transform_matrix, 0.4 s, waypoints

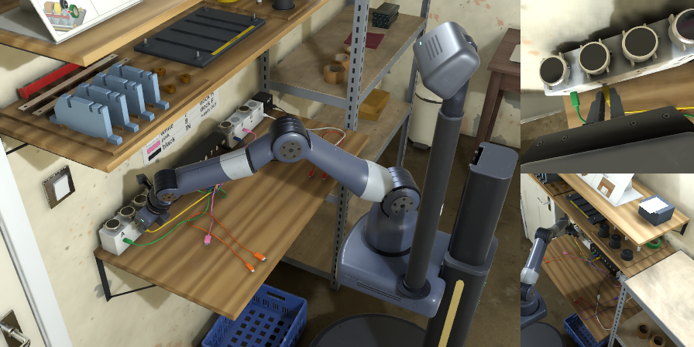R 682 353 970, 49 0 -87, -1 -100 0, 12. Base. Camera -216 1256 2085, 39 -69 -60, -88 -48 -1
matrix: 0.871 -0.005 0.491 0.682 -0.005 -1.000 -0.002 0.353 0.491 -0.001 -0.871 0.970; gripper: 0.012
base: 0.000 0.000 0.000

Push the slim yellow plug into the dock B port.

matrix: 0.869 -0.006 0.495 0.695 -0.007 -1.000 -0.001 0.353 0.495 -0.003 -0.869 0.971; gripper: 0.000
